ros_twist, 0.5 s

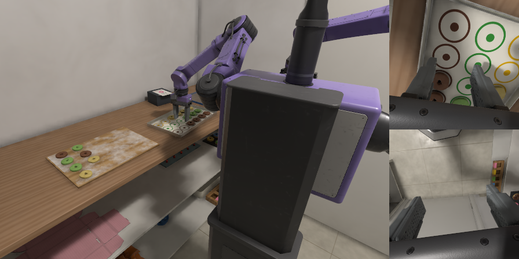R 355 55 267, 0 0 -100, 0 100 0, 94. L 278 539 62, 1 0 -100, -10 100 0, 53. Base. Camera -547 -98 534, 74 50 -46, 57 -82 2

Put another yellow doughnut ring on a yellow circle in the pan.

right_twist: {linear: {x: 0.000, y: 0.000, z: 0.000}, angular: {x: 0.00, y: 0.00, z: 0.00}}
right_gripper: {position: 0.094}
left_twist: {linear: {x: -0.235, y: 0.054, z: 0.005}, angular: {x: 0.00, y: 0.01, z: 0.29}}
left_gripper: {position: 0.053}
cmd_vel: {linear: {x: 0.000, y: 0.000}, angular: {z: 0.000}}
